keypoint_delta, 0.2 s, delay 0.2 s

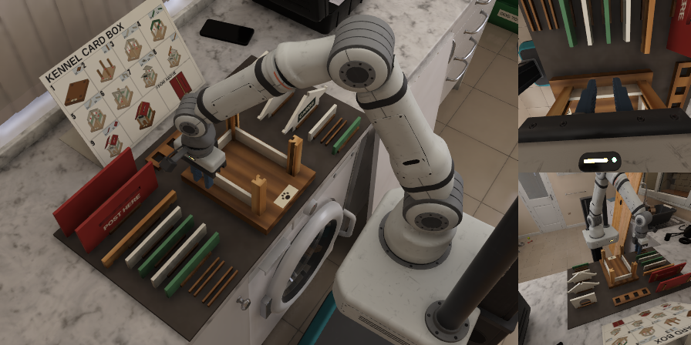R -126 1044 736, 0 100 1, -80 0 60, 24. Base. Camera 1213, 0 81 59, 100 0 0

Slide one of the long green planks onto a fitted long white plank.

R493554415498500499498500499 B500500500
